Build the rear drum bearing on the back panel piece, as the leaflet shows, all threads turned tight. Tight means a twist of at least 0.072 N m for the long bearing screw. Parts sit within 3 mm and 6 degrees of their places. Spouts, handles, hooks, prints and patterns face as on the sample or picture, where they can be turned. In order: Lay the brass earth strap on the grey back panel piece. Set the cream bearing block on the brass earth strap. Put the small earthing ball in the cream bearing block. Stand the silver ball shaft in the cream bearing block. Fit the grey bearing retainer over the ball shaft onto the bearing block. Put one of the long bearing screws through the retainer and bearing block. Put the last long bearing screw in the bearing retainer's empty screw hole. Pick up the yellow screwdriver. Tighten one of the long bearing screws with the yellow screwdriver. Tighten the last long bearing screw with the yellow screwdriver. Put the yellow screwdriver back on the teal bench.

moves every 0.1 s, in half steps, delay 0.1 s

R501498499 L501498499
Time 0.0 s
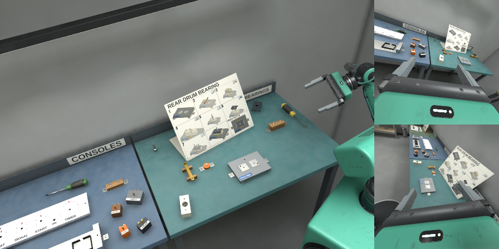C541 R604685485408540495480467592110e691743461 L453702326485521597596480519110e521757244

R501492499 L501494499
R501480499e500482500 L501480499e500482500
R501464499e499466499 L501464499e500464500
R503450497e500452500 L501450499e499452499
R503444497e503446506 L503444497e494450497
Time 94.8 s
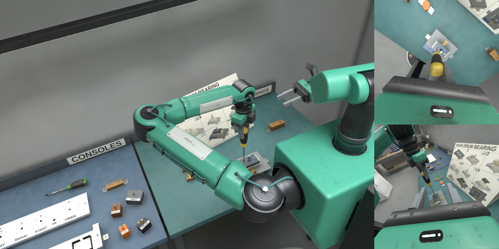C541 R575690492406528480483513598055e715689478 L533709469501600499561500579029e453644423

hold
hold
hold
hold
L499502499500522497500
L499504499500548497500
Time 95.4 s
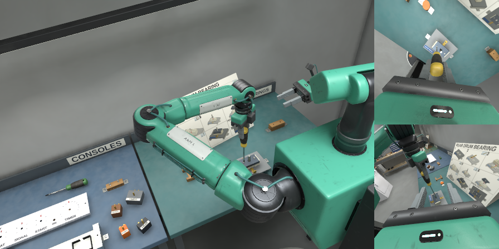C541 R575690493406528480483513598055e715689478 L533709469501600499562500578029e453644423

L499504499501578496500
L500502497503600497500
L500502497503612497500e499518504
L500502497503614497500
L501502499503614497500
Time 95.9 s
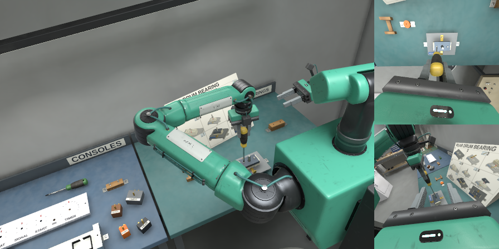C541 R575690493406528480483513598055e715689478 L533709469500600498599500510029e452648423

L501502499503614497500
L500502497503616497500e499514501
L500502497503616497500
L500502497503614497500
L500502497503614497500
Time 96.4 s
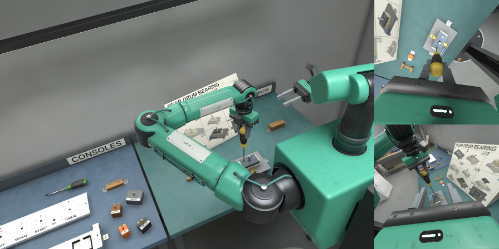C541 R575690493406528480483513598055e715689478 L533709469499600499561500421029e452651424

L500502497501614496500
L500502497501616496500e496516499
L501502496503616497500
L501502496503614497500
L500502497501614496500
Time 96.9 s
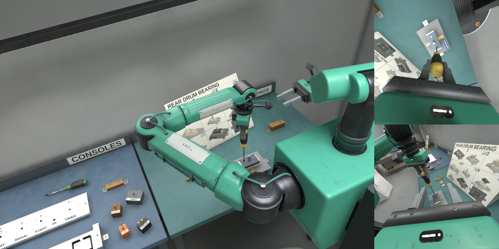C541 R575690493406528480483513598055e715689478 L533709468499600501464501407029e452655425

L500502497500614497500e497512497
L500502497501616496500
L500502497503616497500
L500502497503614497500
L500502497501614499500e496514499
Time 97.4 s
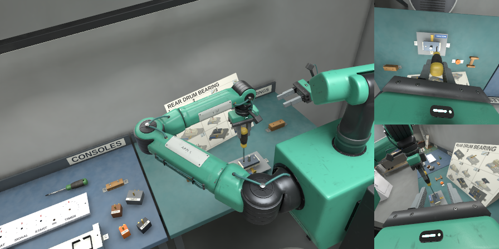C541 R575690493406528480483513598055e715690478 L533709468500600502402501482029e451659424

L500502497500614497500
L500502497500612497500
L500502497501592499500
L500500497501566499500e500504500
L500494497
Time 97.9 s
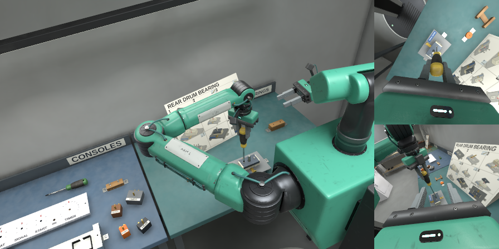C541 R575690493406528480483513598055e715689478 L533709468502600501426500567029e450662424

L500488497499500499500
L500488497499468499500
L500492497500442500500
L498496496499414501500
L500496497499394501500
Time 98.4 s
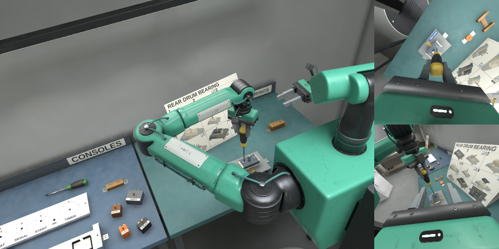C541 R575690493406528480483513598055e715689478 L533708468502600501413501550029e450661424

L500498497499386501500e504484501
L500498497499384501500
L500498497499382501500
L501496499499382501500
L500498497499384501500e503486503
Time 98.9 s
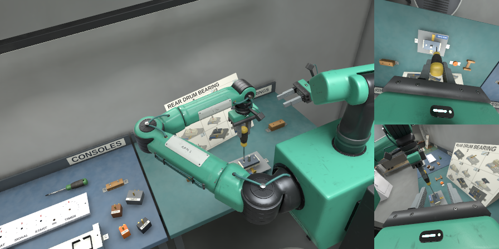C541 R575690493406528480483513598055e715690478 L533707468500600501413501451029e451657424

L500500497499384501500
L500498497499382501500e504480501
L500498497499382501500
L499496499499382501500
L499498499499384501500
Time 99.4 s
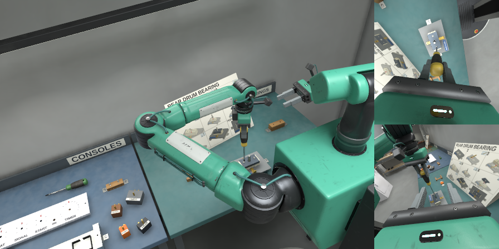C541 R575690493406528480483513598055e715689478 L533708468499600500499500400029e452653424

L499498499499384501500e503484500
L500500497499382501500
L500498497499382501500
L500498497499382501500e503484497
L499498499499384501500
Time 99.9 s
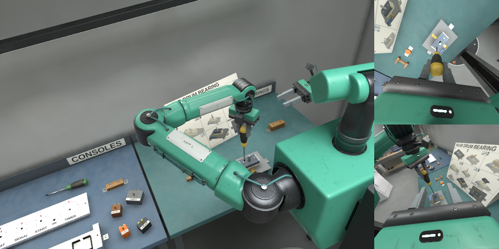C541 R575690493406528480483513598055e715689478 L533708469500600498586499449029e452649424

L499498499499384501500
L497498497499382501500
L498498496499386501500e503476494
L498500496499408501500
L500500497499434501500
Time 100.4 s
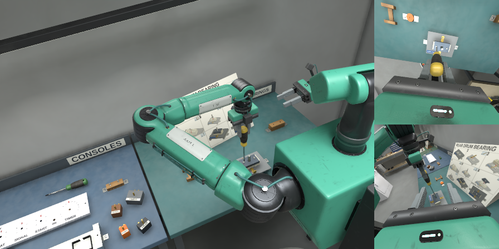C541 R575690493406528480483513598055e715689478 L533708469502600499588499547029e452644422

L498506496499464501500
L500510497
L500508497500498500500
hold
hold
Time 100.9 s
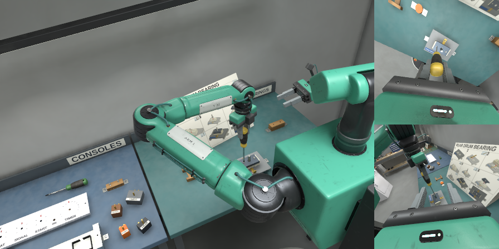C541 R575690493406528480483513598055e715689478 L533709469501600498575500566029e453643423

L500502497501522499500
L500502497501550499500
L500502497503582497500
L499502499501606496500
L500502497501618496500e500520506
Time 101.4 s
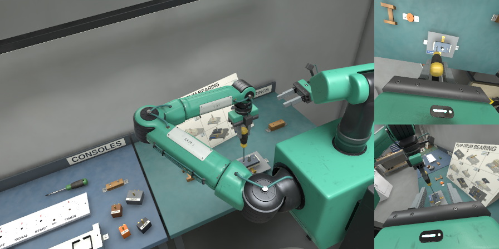C541 R575690493406528480483513598055e715689478 L533709469501600498595500530029e453645423

L501502499503620497500
L501502496503622497500
L500502497503622497500
L500502497501622496500e497520503
L500502497501622496500
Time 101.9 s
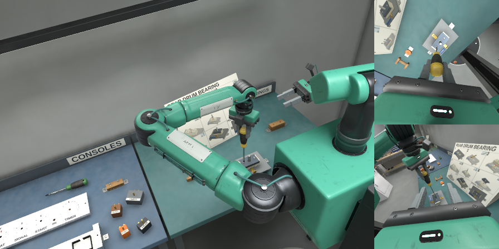C541 R575690493406528480483513598055e715689478 L533709469499600499572500431029e452650424

L501502496501622496500
L501502496503622497500e497518500
L501502496501622496500
L500502497501622496500
L500502497501622496500e493518496
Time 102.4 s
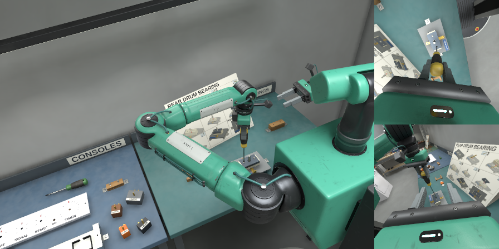C541 R575690493406528480483513598055e715689478 L533709469498600500474500403029e452653425

L498502496501622496500
L501502496501622496500
L500502497503622497500
L500502497501622499500e494516497
L500502497500620497500
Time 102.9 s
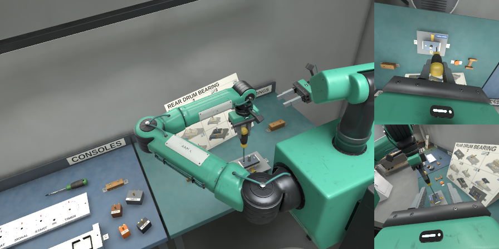C541 R575690493406528480483513598055e715689478 L533709468500600502403500477029e451657424

L500502497500620497500
L498502496503618497500e496518496
L498502496503596497500
L500500497501568499500
L499494499
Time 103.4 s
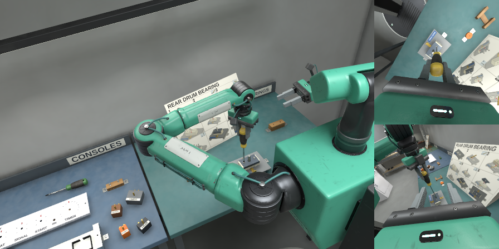C541 R575690493406528480483513598055e715689478 L532709468502600502425500566029e450660423

L499488499499502499500
L500488497500470500500
L501492496500442500500e504486501
L501496496499414501500e504482501
L500496497499394501500
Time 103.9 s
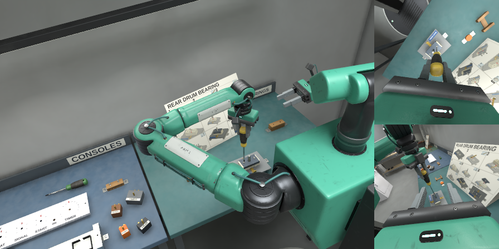C541 R575690493406528480483513598055e715689478 L533708468502600502413501549029e450659424

L500498497499386501500
L500498497499384501500
L500498497499384501500
L500498497499382501500e501484501
L500498497499382501500
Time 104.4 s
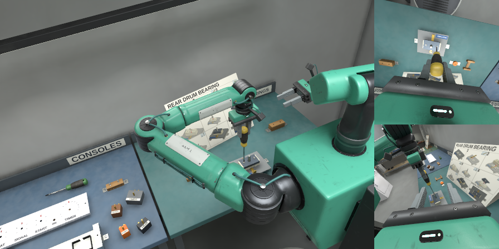C541 R575690493406528480483513598055e715690478 L533708468500600501413500452029e451656424

L500498500499382501500
L499500499499384501500e503486500
L500498497499384501500
L500496497499382501500
L500498497499382501500e501484499
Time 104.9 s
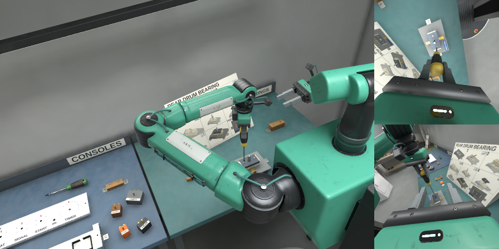C541 R575690493406528480483513598055e715689478 L533708469499600500499500400029e452652424

L500498497499382501500
L499498499499384501500
L499498499499384501500
L499498499499382501500e501480496
L497498497499382501500
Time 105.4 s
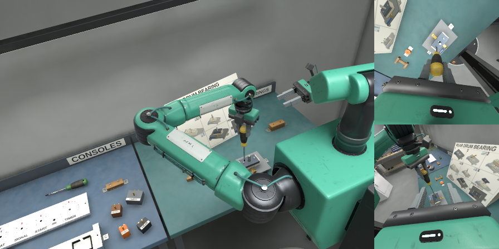C541 R575690493406528480483513598055e715689478 L533708469500600498586499449029e452648424

L498498496499382501500
L498498496499384501500
L499498499497388503500e504476496
L499500499499408501500
L500502497499432501500
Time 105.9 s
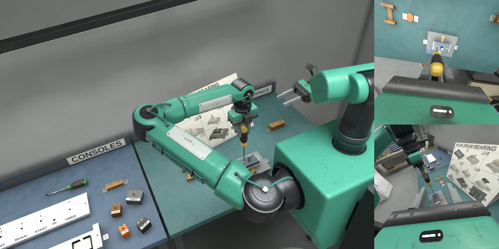C541 R575690493406528480483513598055e715689478 L532708469502600498588499547029e453642422

L498506496500464500500
L498510496
L498508496500498500500
hold
hold
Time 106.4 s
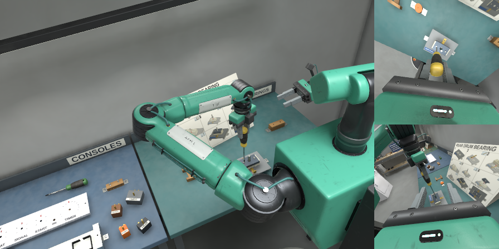C541 R575690492406528480483513598055e715689478 L532709469503600499575499566029e453641422

L500500497
L500492497
L498488496
L498484496
L498488496
hold
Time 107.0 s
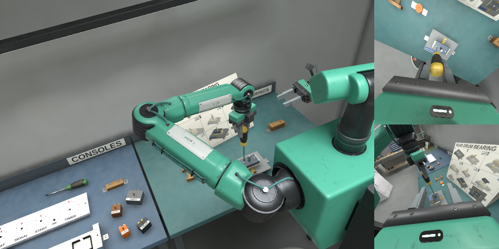C541 R575690493406528480483513598055e715689478 L532707469502600499575499566029e453640421

hold
hold
hold
L500498497500498500500
L500500497501480501500
L500502497500464503500
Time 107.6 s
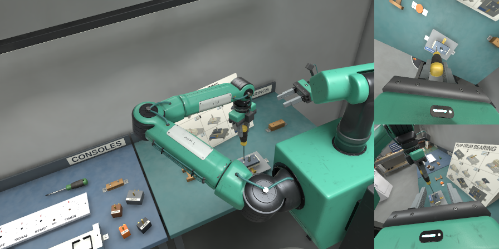C541 R575690493406528480483513598055e715689478 L532706469502600499574499567029e453640421

L500502497500460503500
L500502497499466501500
L500504497500480500500
L500506497
L498506496
